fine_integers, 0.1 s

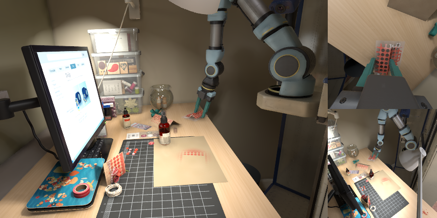R 154 -521 27, 1 -32 -95, 3 -95 32, 39. Camera 953 97 387, -63 -71 -31, -74 68 -5
15434,-52122,2683,28125,490,35,3881

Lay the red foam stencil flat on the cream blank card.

15419,-52142,2699,28084,482,49,3738
